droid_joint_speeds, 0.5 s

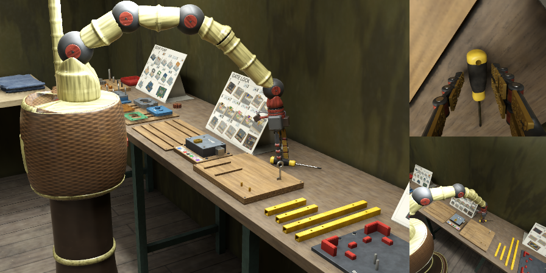R joints 12 60 23 53 -6 36 28, 796 -173 28, 12 -9 -99, 57 82 0, 48. Torso joints 410. Base. Camera -19 -1983 801, 25 91 -33, 96 -27 -1

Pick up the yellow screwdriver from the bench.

[0.00, 0.03, 0.00, -0.02, 0.00, -0.01, 0.00, 0.92, 0.000, 0.000, 0.000, 0.000]
